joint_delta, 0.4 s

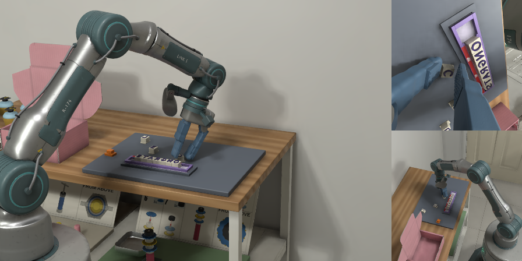R joints 37 37 85 9 81 -72, 471 -288 44, -21 34 -91, -48 78 41, 27. Torso joints 68. Base. Camera -1210 -671 739, 92 18 -34, 18 -98 -2

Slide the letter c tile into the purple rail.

R501505497500498499500 B500500500
